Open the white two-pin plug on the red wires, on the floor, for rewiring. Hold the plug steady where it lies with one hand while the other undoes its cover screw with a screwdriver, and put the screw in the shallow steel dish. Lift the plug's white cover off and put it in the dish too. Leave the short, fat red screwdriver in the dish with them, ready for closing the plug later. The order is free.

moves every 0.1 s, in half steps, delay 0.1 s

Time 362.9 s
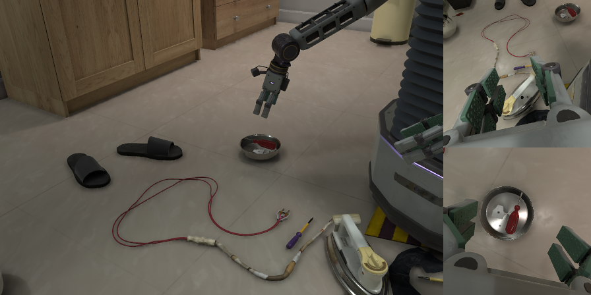C529 R531643579474596509533500595111e632538588 L592602431434565539551500586052e711525363

R504462500
R503480501
hold
R502496499
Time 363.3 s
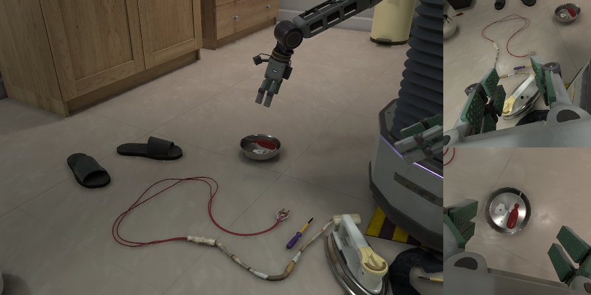C529 R533634579474596509533500595111e636536591 L592602431434565539551500586052e711525363

hold
L502498499500500500540
L502498499500500500540
L500498500500500500540
L500496500500500500540
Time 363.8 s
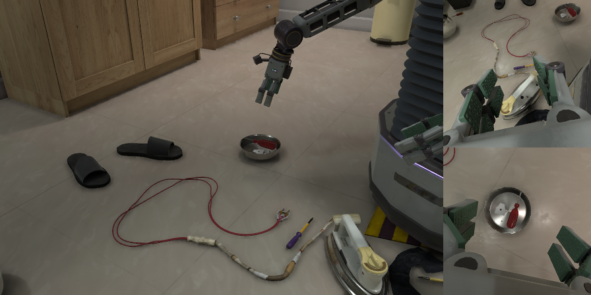C529 R533634579474596509533500595111e636535591 L592602431434565539551500586067e711525363

L501496502500500500527
hold
hold
L502498499
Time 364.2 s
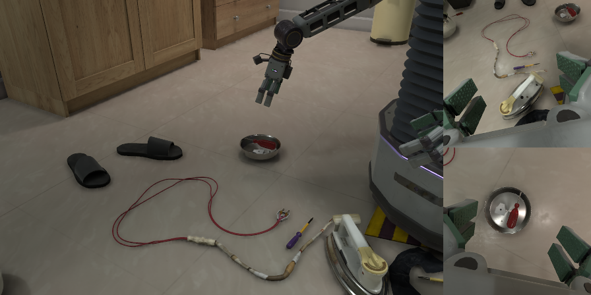C529 R533634579474596509533500595111e636535591 L592602431434565539551499586112e711525363

hold
hold
hold
hold
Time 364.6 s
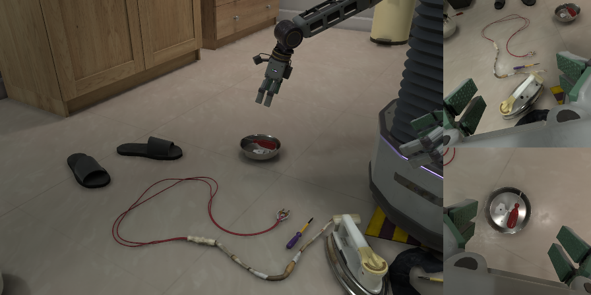C529 R533634579474596509533500595111e636535591 L592602431434565539551499586112e711525363

hold
hold
